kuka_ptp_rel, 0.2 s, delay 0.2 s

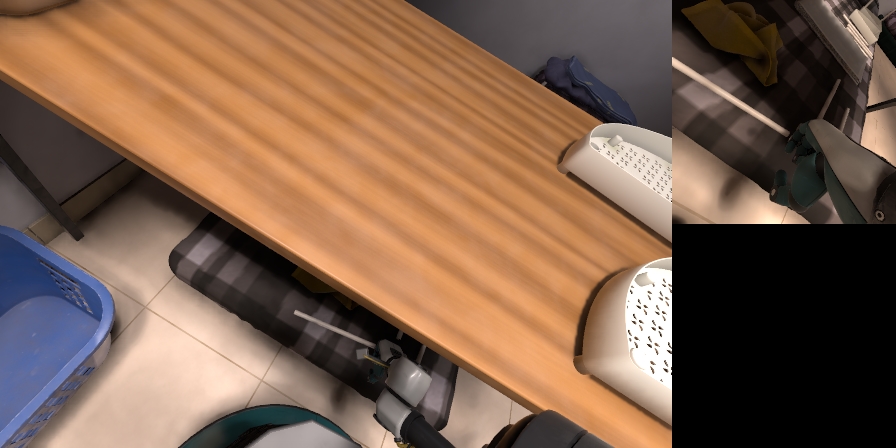R joints -16 22 89 -9 -37 80, 181 -408 179, -18 21 -96, 53 -80 -28, 15, tips 17 26 107, 17 68 107, 6 43 74, -10 40 66, -21 39 60. Torso joints 13. Base. Head -36 35. Camera 298 -55 1022, 29 -49 -82, -51 -81 29

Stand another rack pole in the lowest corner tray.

PTP_REL {A1 4.29, A2 -1.44, A3 -6.26, A4 -12.25, A5 4.56, A6 8.08}
GRIP(15.1)
